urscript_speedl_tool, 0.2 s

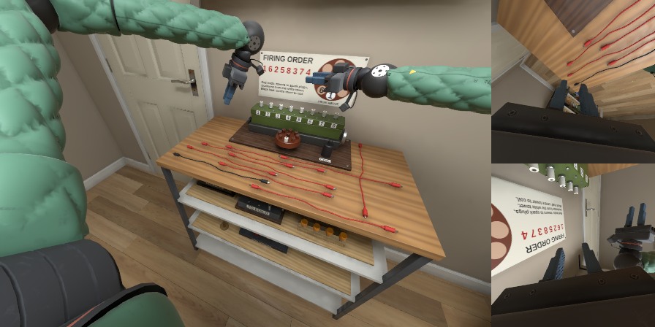R 241 164 684, -66 13 74, -72 16 -67, 34. L -72 236 675, -41 91 8, 18 17 -97, 24. Base. Camera 1304, 0 64 77, 100 0 0

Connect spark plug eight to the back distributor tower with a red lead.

speedl(in_tool([0.038, -0.056, -0.028, 0.50, -0.13, 0.49]), a=5) # right
rq_move(176) # right
speedl(in_tool([0.061, 0.044, 0.023, 0.11, -0.13, 0.29]), a=5) # left
rq_move(199) # left
set_base([0.000, 0.000, 0.00])
